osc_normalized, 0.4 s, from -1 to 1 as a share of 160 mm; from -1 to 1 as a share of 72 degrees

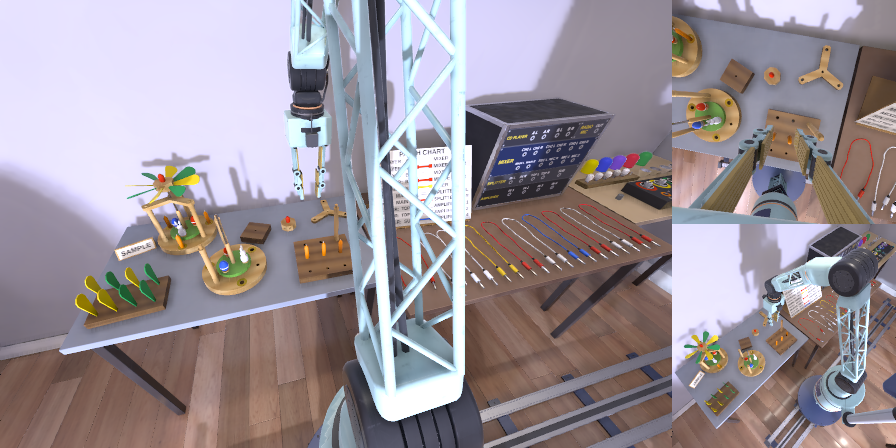R 550 -371 261, 2 4 -100, -57 -82 -4, 42. Base. Camera 33 144 722, 48 -60 -64, -78 -62 0

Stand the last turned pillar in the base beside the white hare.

[-0.304, -0.331, -0.139, -0.010, 0.005, -0.026, 0.52, 0.000, 0.000, 0.000]
